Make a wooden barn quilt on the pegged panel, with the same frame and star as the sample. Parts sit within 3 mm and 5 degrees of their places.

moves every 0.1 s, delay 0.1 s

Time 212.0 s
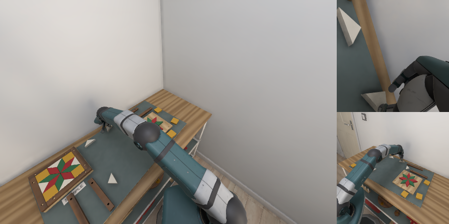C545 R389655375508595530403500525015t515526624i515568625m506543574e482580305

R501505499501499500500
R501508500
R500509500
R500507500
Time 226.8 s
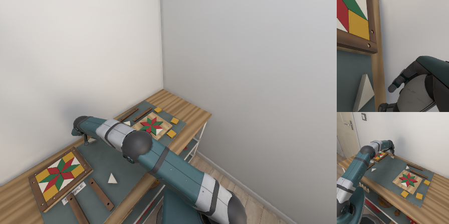C545 R372652351497589545400500494014t515527624i516567625m506543574e477576294

R501508500504496500500
hold
hold
hold
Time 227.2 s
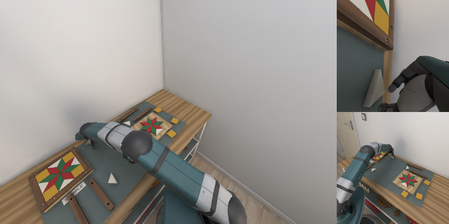C545 R372655351494586551401500488014t515527624i516567625m506543574e477576294

R500501500t500496500i500504500
R500502500
R500505500
R500508500t500498500
R500509499
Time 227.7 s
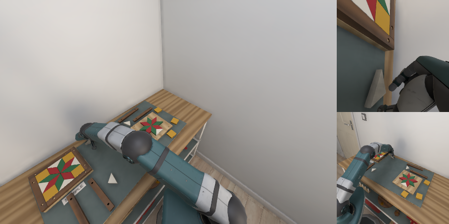C545 R372656351494586550401500488019t515523624i516571625m506543574e476577294

R500507499
R501503499495504500500
R502500499490509500500
R503499498487513500500
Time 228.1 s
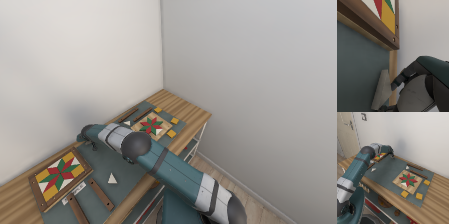C545 R372659351495587549401500490020t515522624i516571625m506543574e476579294

R504499497486514500500
R504499496486515501500
R503499496487515501500
R503499496487515502500
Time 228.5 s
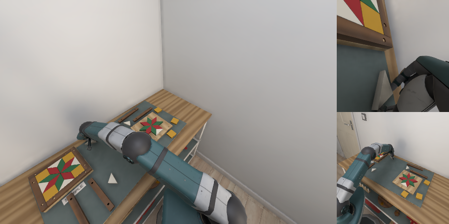C545 R374659349503595531400500509020t515522624i516571625m506543574e476580295

R503499496488515503500
R503499495488515503500
R503499495489515504500
R503500495489516505500
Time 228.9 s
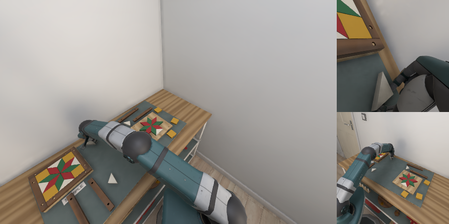C545 R375659346504599513405500531020t515522624i516571625m506543574e476580295

R503500494489516505500
R502499494490515505500
R502500494490515506500
R502500494490516507500
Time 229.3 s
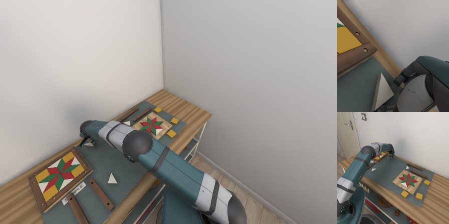C545 R376659344498600497414500551020t515522624i516571625m506543574e477577295

R502500494490516508500
R502500494491515508500
R502500494491514509500
R501500494491514510500
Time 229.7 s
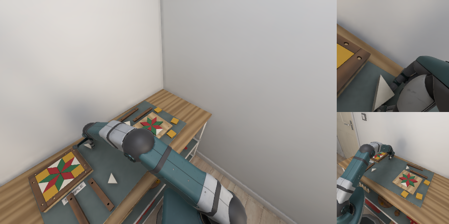C545 R376659340483597483430500571020t515522624i516571625m506543574e479572293

R501501494491514510500
R501501495492513511500
R501501495492513512500
R501501495492513513500
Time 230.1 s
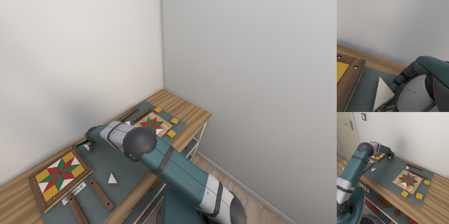C545 R375659338467592477443500582020t515522624i516571625m506543574e480570292

R500501495492512514500
R500501495493510514500
R501500496494509513500
R501490498497505508500
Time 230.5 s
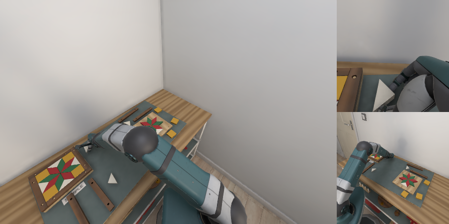C545 R375659335444579475460500591020t515522624i516571625m506543574e481567291

R500481499
R500484500
R500494500500500500500
hold
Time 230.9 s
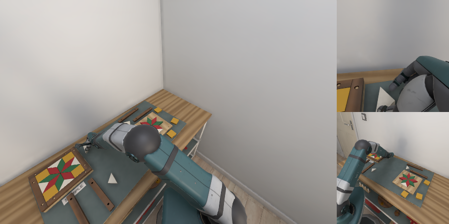C545 R375654335440576476462500593020t515522624i516571625m506543574e483564290

hold
R500496499
R500491499500499499500
R498484499503495492500
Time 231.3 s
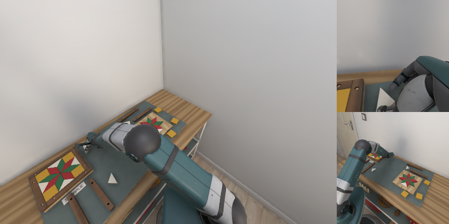C545 R374653335440576475462500593020t515522624i516571625m506543574e484563290

R496480499507489485500
R495483499510483481500
R494489498512480480500
R493495498514477481500
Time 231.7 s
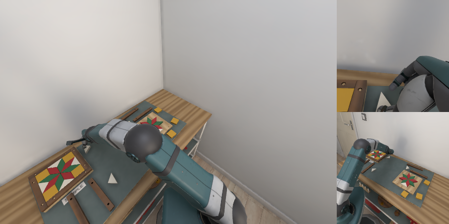C545 R374647335461589476447500585020t515522624i516571625m506543574e483564289

R493498497515475483500
R494499496515475486500
R494499496515474488500
R495499495516473489500
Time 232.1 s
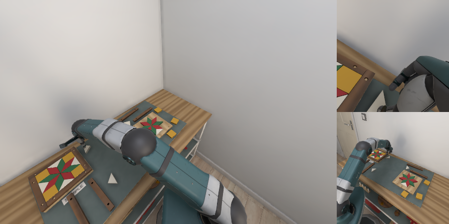C545 R372646334487598485423500564020t515522624i516571625m506543574e480569290

R495500495517473491500
R496501494518473493500
R497504494518474495500
R498512495517476496500
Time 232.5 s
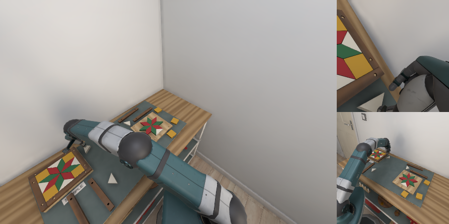C545 R371646333503599511403500526020t515522624i516571625m506543574e477572288

R499519496515481498500
R499520497509489499500
R500517499
R500510500
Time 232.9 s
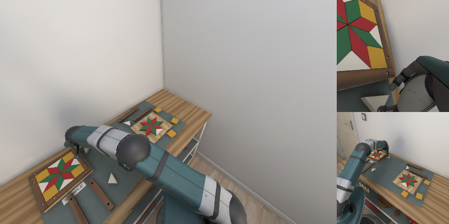C545 R370652332501596528400500504020t515522624i516571625m506543574e476573287

R500504500500500500500
hold
hold
hold
R501504501495507501500
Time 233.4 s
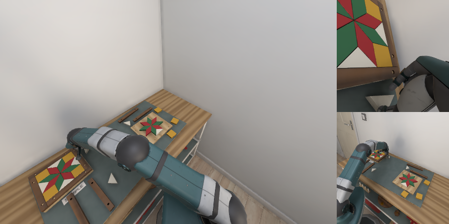C545 R370655332501596529400500503020t515522624i516571625m506543574e475574288

R502508501490512501500
R501509501492510501500
R501508501496505500500
R500504502495507501500
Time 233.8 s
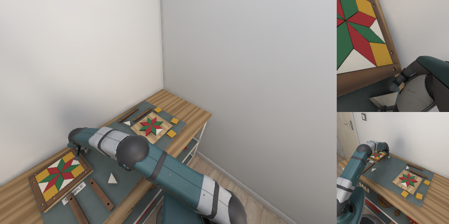C545 R371658332503598519401500515020t515522624i516571625m506543574e475576289

R499501504492511502500
R498499506490514503500
R499500506490515503500
R500500506490515504500
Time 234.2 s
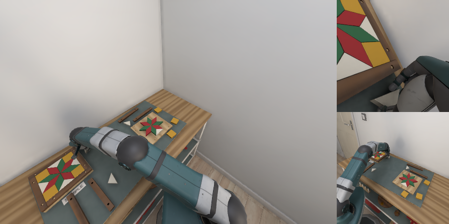C545 R370659333503600509404500528020t515522624i516571625m506543574e474578290

R500499506490515504500
R500499506491515505500
R501500506491515505500
R502500505491515506500
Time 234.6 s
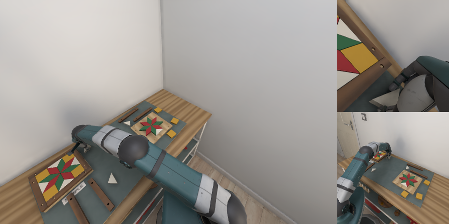C545 R370659335496600494414500551020t515522624i516571625m506543574e474579292

R502500505491515507500
R502500505492515507500
R502500506492514508500
R503501505492514508500
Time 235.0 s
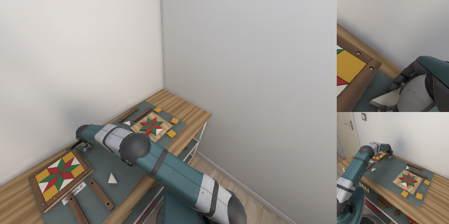C545 R370659337485597483427500568020t515522624i516571625m506543574e476577292

R503501504492514509500
R503500504492514509500
R504500504493513510500
R504501504493513511500
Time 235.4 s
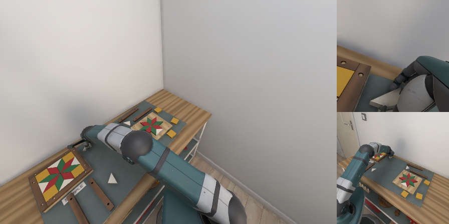C545 R370659338470593478440500580020t515522624i516571625m506543574e477575293

R504501504493512512500
R504501503493512512500
R504502503494511513500
R504501503495510513500
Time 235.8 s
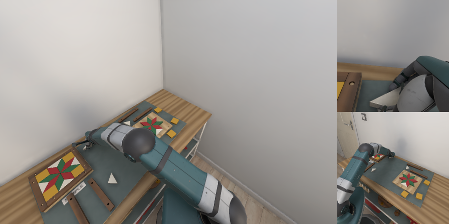C545 R371659340449583475457500590020t515522624i516571625m506543574e479571293

R504500502495508512500
R502490501497505508500
R501481500
R500481500
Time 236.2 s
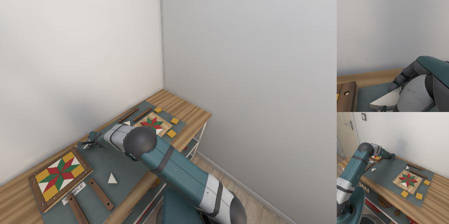C545 R372658340436573477466500594020t515522624i516571625m506543574e480570293

R500485500500499498500
R499485500503495492500
R498480500507489485500
R498482500510484480500
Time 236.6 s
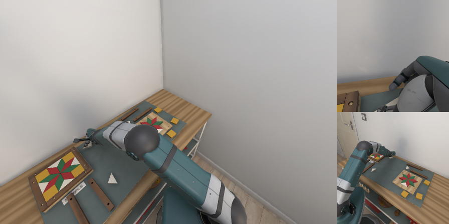C545 R372651340439576476464500593020t515522624i516571625m506543574e482566292

R498489499512480478500
R498495499513477479500
R498497499514475481500
R499498498515474484500
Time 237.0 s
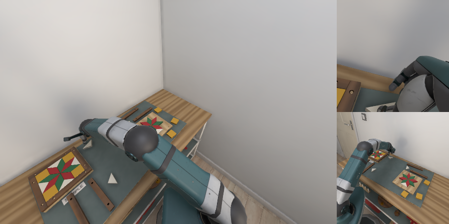C545 R372646340475595480437500577020t515522624i516571625m506543574e480570292

R499499497516473486500
R500502497517473488500
R500507497517473490500
R501518497515477492500
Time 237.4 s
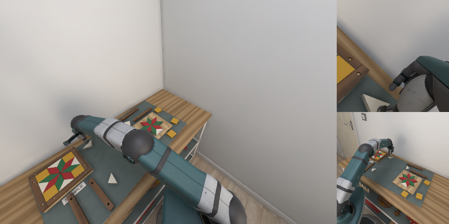C545 R373646340496600495415500552020t515522624i516571625m506543574e478573292

R501527497512482495500
R501522498507490497500
R500509499
hold
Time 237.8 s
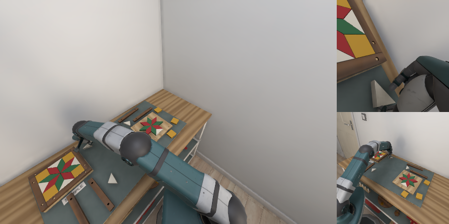C545 R373655340504599512404500528020t515522624i516571625m506543574e476576292

hold
R500500500499502501500t500494500i500506500
R500501499497504501500
R500505499
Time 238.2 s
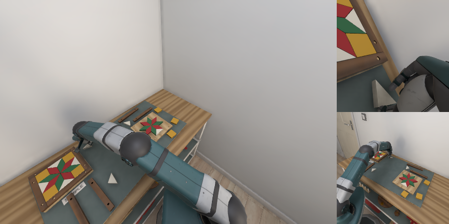C545 R373655340503599512404500529024t515520624i516574625m506543574e476576292

R500508500
R500509500
R500507500
R500504500
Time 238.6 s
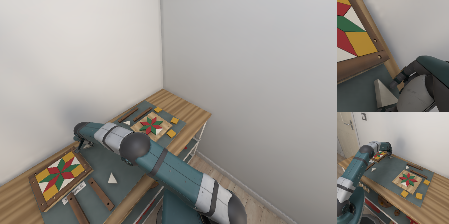C545 R373658340504599510405500531029t515517624i516577625m506543574e475578292

hold
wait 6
Rt500505500i499495500
hold
Rt500505500i500495500
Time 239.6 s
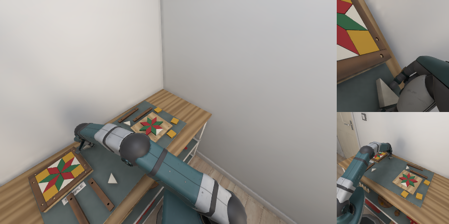C545 R373659340504599510405500531028t515517624i515576625m506543574e475578292

Rt500504500i500495500
Rt500504500i500495500
Ri500495500
Rt500500499i500498500
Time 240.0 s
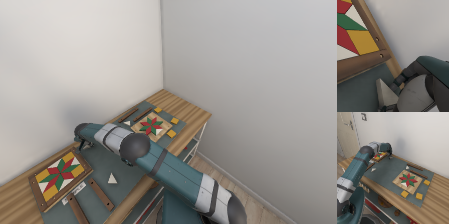C545 R373659340504599510405500531019t515523624i515570626m506543574e475578292

Rt500501499i500497499m500500499
Rt500503499i500496499m500500498
Rt500504500m500500497
hold
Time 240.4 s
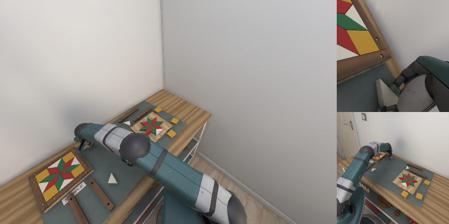C545 R373659340504599510405500531019t515522624i515569625m506543572e475578292

Rt500503500m500500498
hold
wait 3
R501486500
R501474500
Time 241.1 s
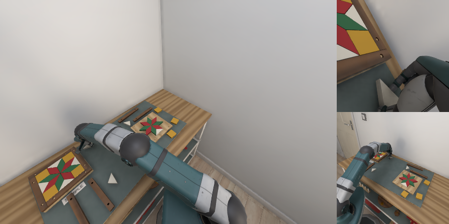C545 R373659340504599510405500531019t515523624i515569625m507543570e476577292

R501474500
R502484502
R511487513500502499500
R524486525500504498500
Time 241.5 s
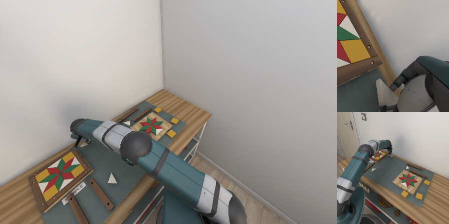C545 R373650340504599510405500531019t515523624i515569625m507543570e477575292

R536488535499506496500
R543495539499507495500
R547499541499507495500
R550500540499507495500
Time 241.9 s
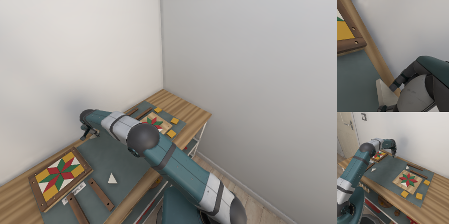C545 R386646352509599509408505538019t515523624i515569625m507543570e483569296

R551500539498507495500
R552500537498507495500
R554500535498507495500
R556500533498508496500
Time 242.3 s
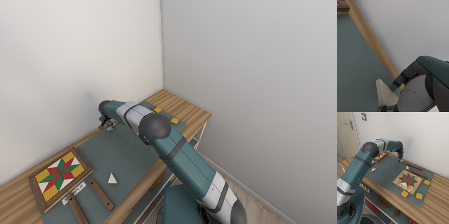C545 R410646370517598505413512548019t515523624i515569625m507543570e493563303

R557500531498508496500
R558500529497507495500
R558499526497507495500
R558501524497508496500
